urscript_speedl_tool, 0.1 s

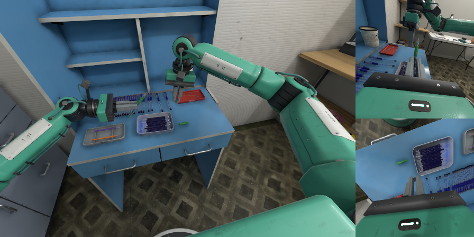R -6 377 504, -15 99 -7, -98 -16 -10, 7. L -168 357 439, 96 11 26, 26 0 -97, 8. Base. Camera 498, 0 70 72, 100 0 0

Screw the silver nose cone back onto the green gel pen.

speedl(in_tool([0.084, 0.147, -0.142, -0.87, 0.23, 0.65]), a=5) # right
rq_move(255) # right
speedl(in_tool([0.000, 0.000, 0.000, 0.00, 0.00, 0.00]), a=5) # left
rq_move(255) # left
set_base([0.000, 0.000, 0.00])
